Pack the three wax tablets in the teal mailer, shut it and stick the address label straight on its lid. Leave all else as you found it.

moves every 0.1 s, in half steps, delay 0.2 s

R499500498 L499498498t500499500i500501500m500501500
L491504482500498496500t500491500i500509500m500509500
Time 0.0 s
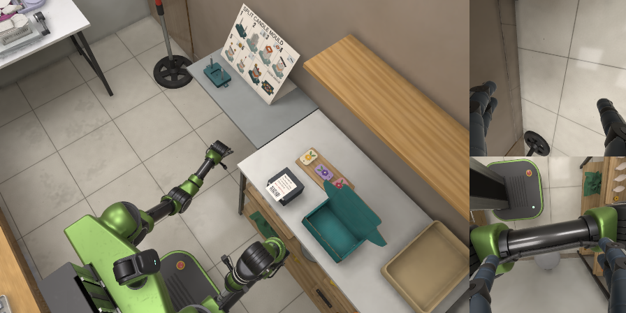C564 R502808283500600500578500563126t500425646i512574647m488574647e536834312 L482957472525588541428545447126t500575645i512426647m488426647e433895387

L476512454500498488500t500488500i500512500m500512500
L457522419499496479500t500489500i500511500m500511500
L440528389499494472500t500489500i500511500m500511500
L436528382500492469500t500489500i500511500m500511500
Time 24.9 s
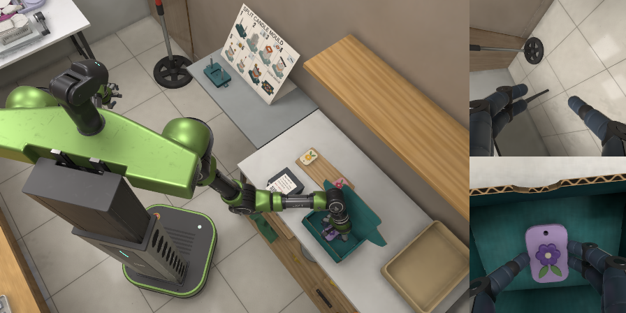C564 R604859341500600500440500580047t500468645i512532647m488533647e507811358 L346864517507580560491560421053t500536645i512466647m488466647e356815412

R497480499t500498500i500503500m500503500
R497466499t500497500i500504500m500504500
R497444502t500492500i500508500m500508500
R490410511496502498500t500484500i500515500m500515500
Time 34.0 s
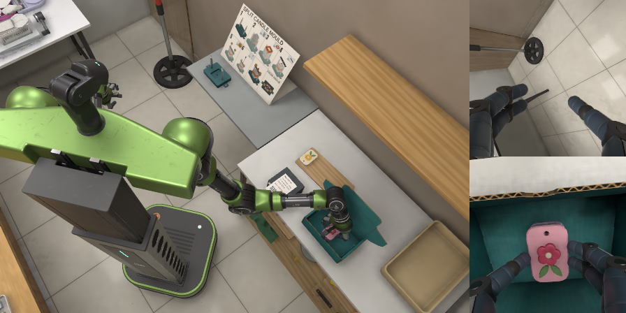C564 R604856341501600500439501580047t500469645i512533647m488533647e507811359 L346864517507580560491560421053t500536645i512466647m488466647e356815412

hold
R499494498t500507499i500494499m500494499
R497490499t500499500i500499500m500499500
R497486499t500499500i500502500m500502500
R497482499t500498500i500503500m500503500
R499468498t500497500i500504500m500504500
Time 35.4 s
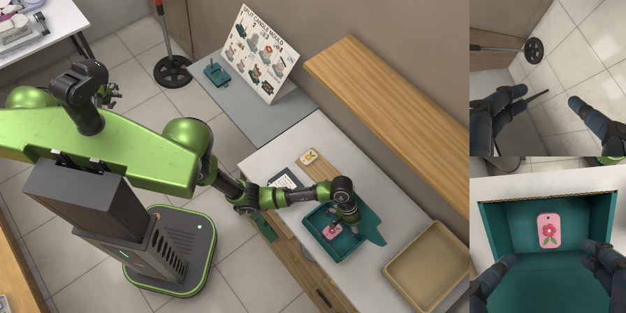C564 R604828342504600500438502578086t500448646i512551647m488551647e512808358 L346864517507580560491560421053t500536645i512466647m488466647e356815412

R481360545499486487500
R480372566499486487500
R483388586497488488500
R491420611495492489500
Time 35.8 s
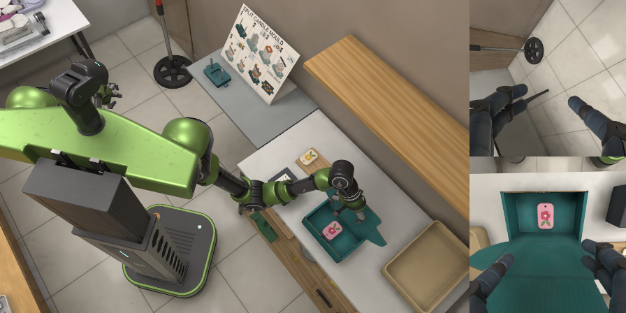C564 R602803347512599501433507573087t500447646i512552647m488552647e518805360 L346864517507580560491560421053t500536645i512466647m488466647e356815412

R497452629496496490500
R502492640496498493500
R501522638498500497500
R494552631498502501500
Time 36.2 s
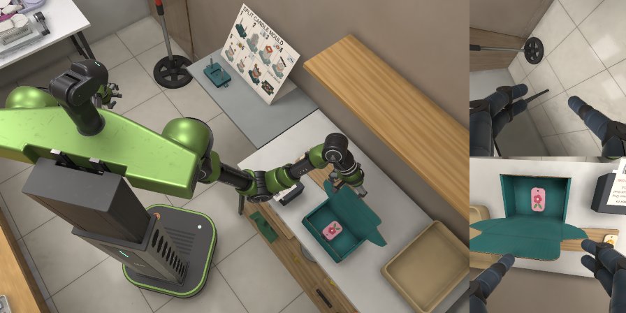C564 R601788365519598500429514569087t500447646i512552647m488552647e522801369 L346864517507580560491560421053t500536645i512466647m488466647e356815412

R486572622499504503500
R477590611501504506500
R472600602504506507500
R465608592506506510500
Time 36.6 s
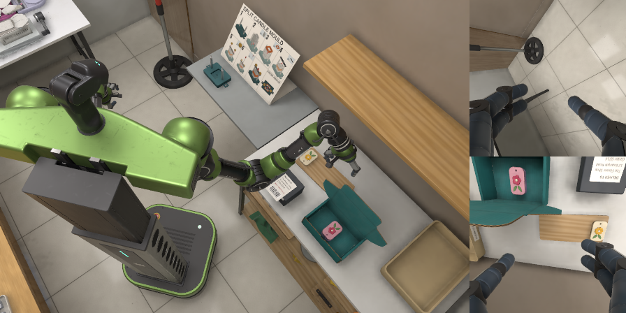C564 R600795388520598498430515570087t500447646i512552647m488552647e518802379 L346864517507580560491560421053t500536645i512466647m488466647e356815412

R465612588505506511500
R466616582504506514500
R468618581504506514500
R470618580504508514500
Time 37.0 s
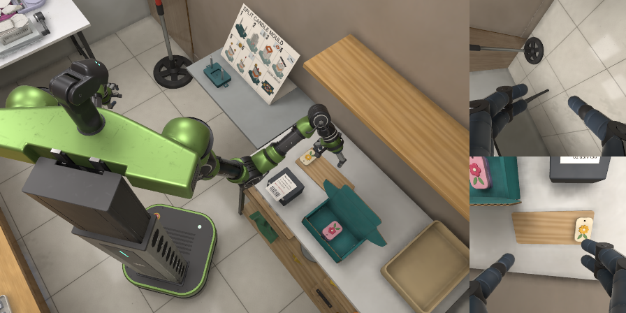C564 R594816407513599499432510573087t500447646i512552647m488552647e509806384 L346864517507580560491560421053t500536645i512466647m488466647e356815412

R472614581502508515500
R479600572501508513500
R484578562500506512500
R490548537
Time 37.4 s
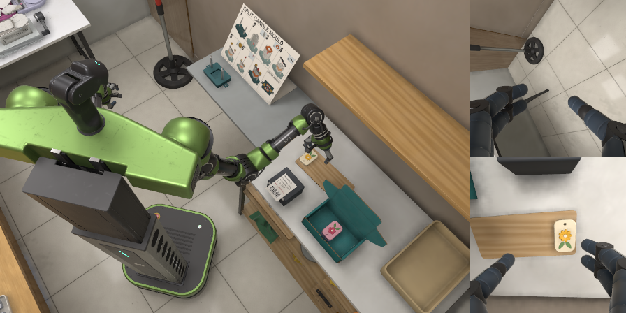C564 R589836422504600500435503576087t500447646i512552647m488552647e507806388 L346864517507580560491560421053t500536645i512466647m488466647e356815412

R494520518
hold
hold
hold
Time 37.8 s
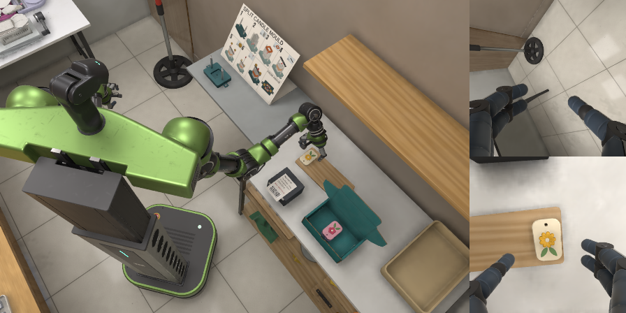C564 R587845428500600500437501577087t500447646i512552647m488552647e508805391 L346864517507580560491560421053t500536645i512466647m488466647e356816412

R501510497t500504500i500496500m500496500
R500522496501500502500t500505500i500495500
R500534496i500495500m500495500
R499538494t500505500i500495500m500495500
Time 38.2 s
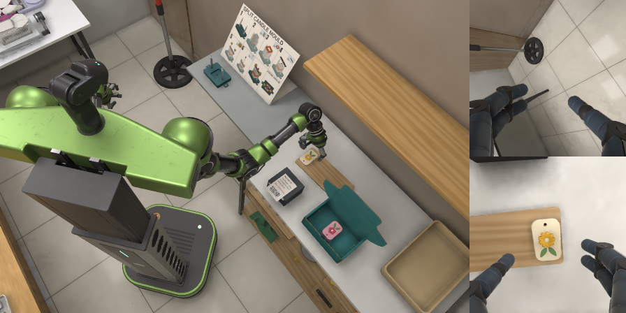C564 R587845428500600500437500577086t500448646i512551647m488551647e508805391 L346864517507580560491560421053t500536645i512466647m488466647e356816412

R498542497t500505500i500495500m500495500
R498542497t500505500i500495500m500495500
R498536497t500505500i500495500m500495500
R499528498t500505500i500495500m500495500
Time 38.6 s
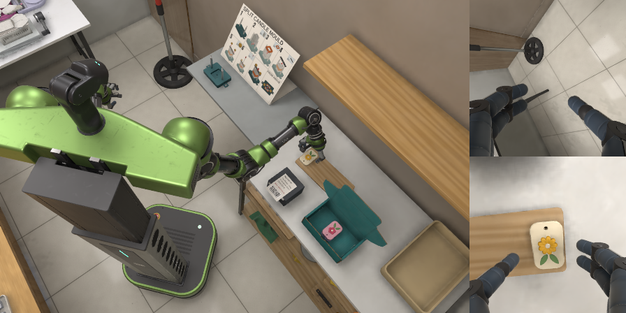C564 R587852428499600500437499577073t500454646i512545647m488545647e507805390 L346864517507580560491560421053t500536645i512466647m488466647e356815412

R499516498t500505500i500495500m500495500
Rt500505500i500495500m500495500
Rt500505500i500495500m500495500
Rt500505500i500495500m500495500
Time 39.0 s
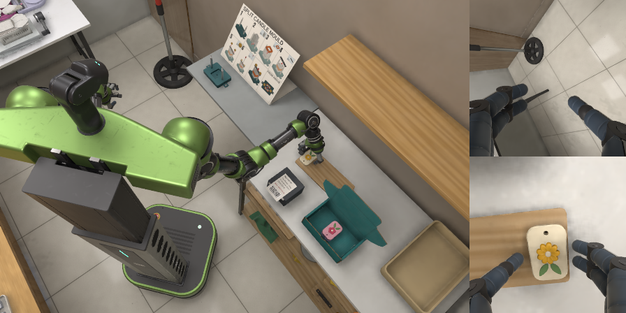C564 R587858428499600500437499577060t500461646i512538647m488539647e507806389 L346864517507580560491560421053t500536645i512466647m488466647e356815412

Rt500505500i500495500m500495500
Rt500505500i500495500m500495500
Rt500505500i500495500m500495500
Rt500502500i500498500m500498500
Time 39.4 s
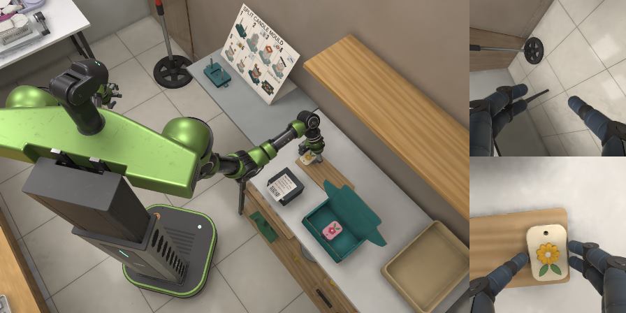C564 R587858428500600500437499577050t500466646i512533647m488534647e507806389 L346864517507580560491560421053t500536645i512466647m488466647e356815412

Rt500506498i500496499m500496499
R499500498
Rt500507499i500495499m500495499
Rt500506499
hold
hold
R499498498
hold
R499496498
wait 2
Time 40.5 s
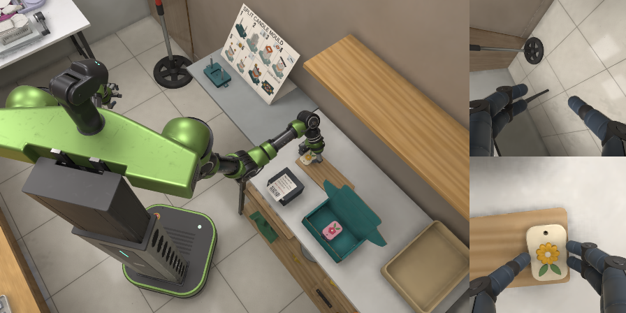C564 R587858428500600500437500577046t500469645i512532647m488532647e507806390 L346864517507580560491560421053t500536645i512466647m488466647e356815412

hold
hold
Rt500504499i500496499m500495499
Rt500504500
Ri500496500
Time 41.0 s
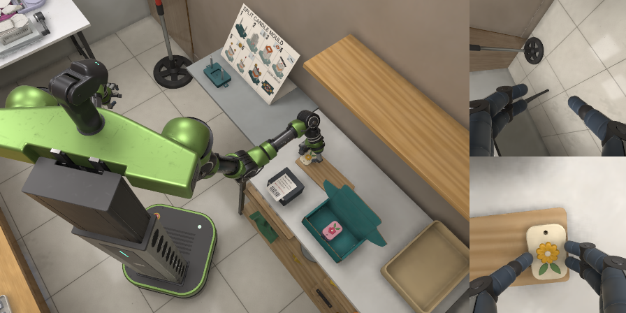C564 R587857428500600500437500577040t500472644i512529646m488530646e507806390 L346864517507580560491560421053t500536645i512466647m488466647e356815412

Rt500503500i500495500m500495500
Rt500503500m500496500
R498502497t500499500i500501500m500501500
R496500498499500498500t500490501i500509501m500509501
Rt500484501i500514501m500514501
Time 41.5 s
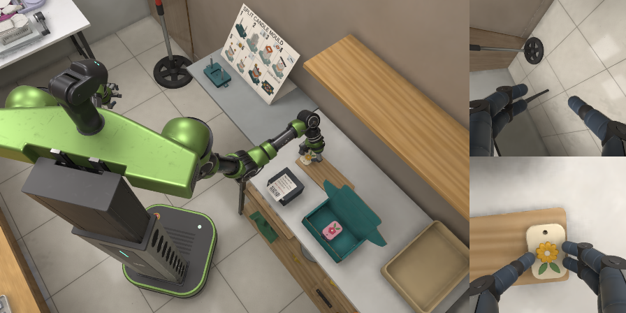C564 R587857428500600500437499577034t500475645i512526646m488526646e507806390 L346864517507580560491560421053t500536645i512466647m488466647e356815412

Rt500483501i500514501m500514501
R499498498i500508500m500508500
R499498498t500496500
R499502498
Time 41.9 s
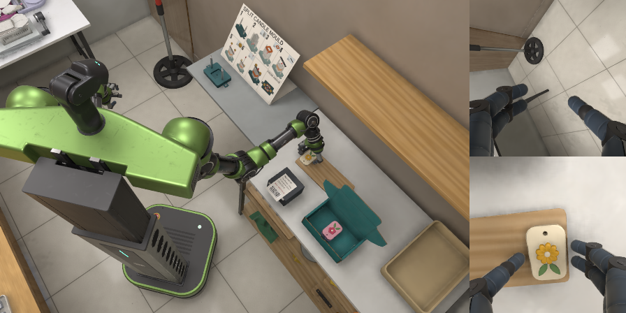C564 R587857428500600500437500577065t500458646i512540647m488540647e506806389 L346864517507580560491560421053t500536645i512466647m488466647e356816412

R499506498
R499508498t500501500
R499508498
hold
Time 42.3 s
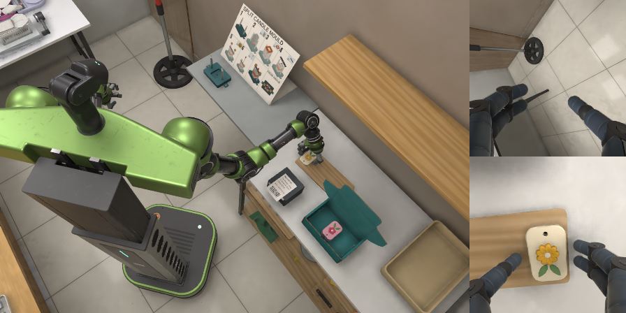C564 R587858428500600500437500577067t500457646i512541647m488541647e506806389 L346864517507580560491560421053t500536645i512466647m488466647e356816412

hold
hold
Rt500504500i500496500m500496500
Rt500505500i500495500m500495500
Rt500505500i500495500m500495500
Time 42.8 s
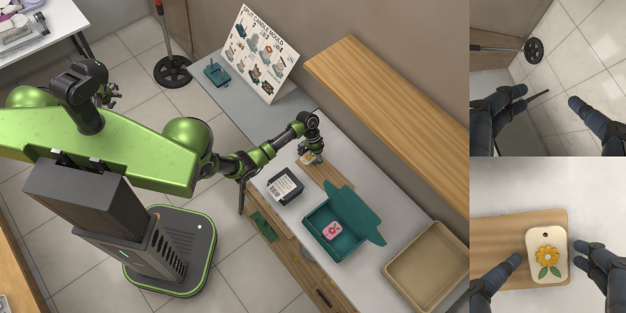C564 R587859428500600500437500577066t500458646i512541647m488541647e506806389 L346864517507580560491560421053t500536645i512466647m488466647e356815412

Rt500505500i500495500m500495500
Rt500505500i500495500m500495500
Rt500505500i500495500m500495500
Rt500505500i500495500m500495500
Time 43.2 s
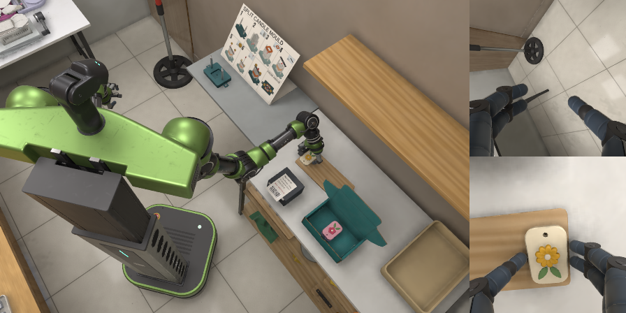C564 R587859428500600500437500577052t500465646i512535647m488535647e506806389 L346864517507580560491560421053t500536645i512466647m488466647e356815412

Rt500501500i500499500m500499500
Rt500506499i500496499m500496499
Rt500511497i500492498m500492498
Rt500514496i500489497m500489497
hold
Rt500513497i500488498m500488498
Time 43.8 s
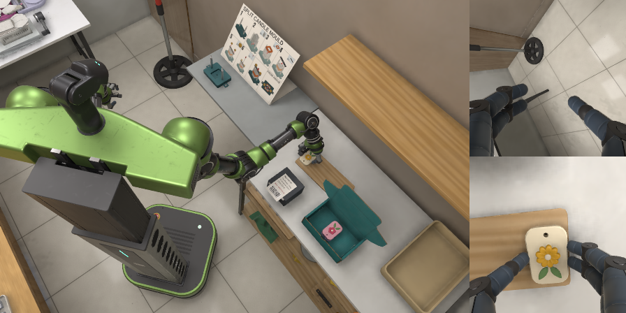C564 R587859428500600500437500577047t500468645i512532646m488532646e506806389 L346864517507580560491560421053t500536645i512466647m488466647e356815412

Rm500489498
Ri500489498
R499496498 L503496501
R499480498 L525484503503508501500
R494458501500498500500 L556468507508516502500
R475434513500490500500 L592450511513526502500
R450420529499480498500 L617438514515530502500
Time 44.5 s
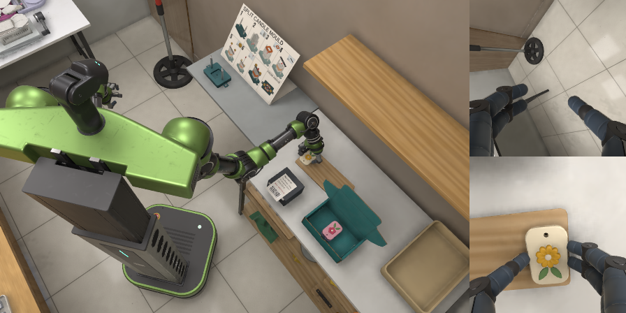C564 R587857427500600500437500577047t500468645i512532647m488532646e506806389 L349862517508579560489561421053t500536645i512466647m488466647e357816412

R417426544498470497500 L630428516517534501500
R393440555499462494500 L633424514519536500500
R374458559499456494500 L633420509520536497500
R370464559500454496500 L632418505520534497500
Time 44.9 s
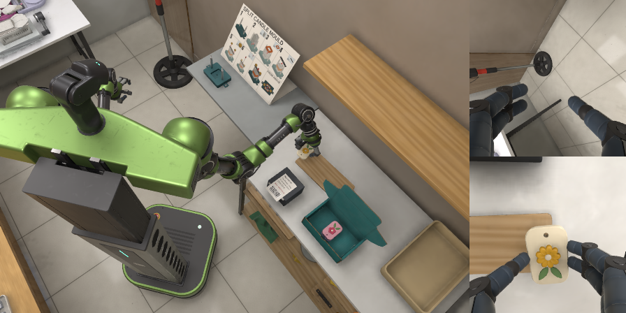C564 R580846432502600500429501571047t500468645i512532647m488532646e502808390 L366853520516575564476566429053t500536645i512466647m488466647e360816412

R370466559500454496500 L631416499521534496500
R370468559500454496500 L630416493521534496500
R371468561501454494500 L628414487523534495500
R372468563502454496500 L626412483521532496500
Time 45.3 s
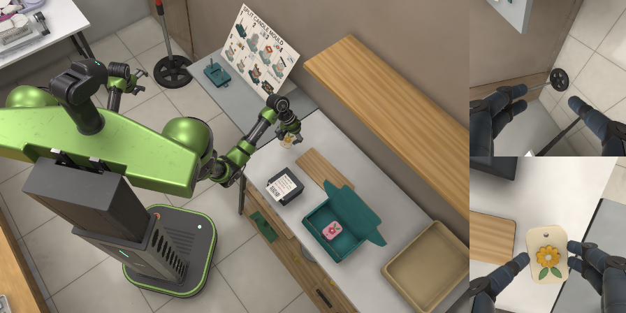C564 R558839442506600500413505550047t500468645i512532647m488532646e489813387 L389839522530567568463574443053t500536645i512466647m488466647e365815413

R373466565502456496500 L622410476523530495500
R372466563502456496500 L619410471521530496500
R372468563502454496500 L604420471518526496500
R371468561502454496500 L583432474517522497500
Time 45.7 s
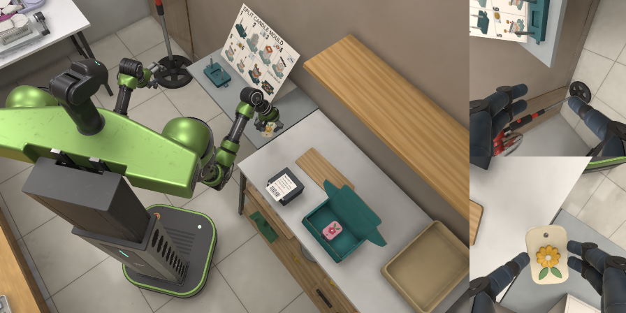C564 R536834453509600502403508524047t500468645i512532647m488532646e479815385 L412824520544558569455581461053t500536645i512466647m488466647e370814414

R371468561501454494500 L551458483
R370468559503454493500
R369468558504452495500
R371466554504452495500
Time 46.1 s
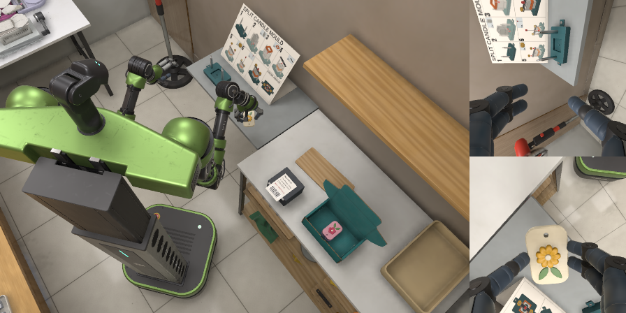C564 R514829463511599506401511498047t500468645i512532647m488532646e473816385 L428812516554550568452584476053t500536645i512466647m488466647e374813415

R387468546505458497500
R407474536505466497500
R443484521504478500500
hold
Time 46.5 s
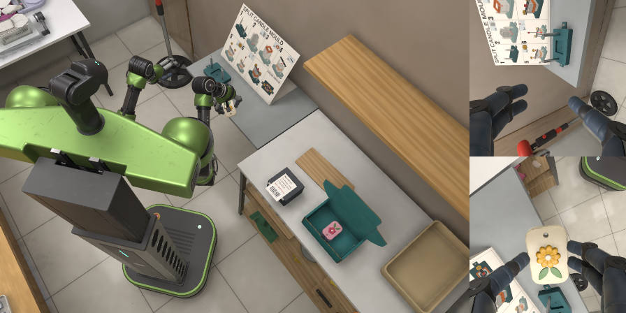C564 R490823474513598512407516468047t500468645i512532647m488532646e467815388 L429811516555549567452585477053t500536645i512466647m488466647e374813415

hold
hold
hold
hold
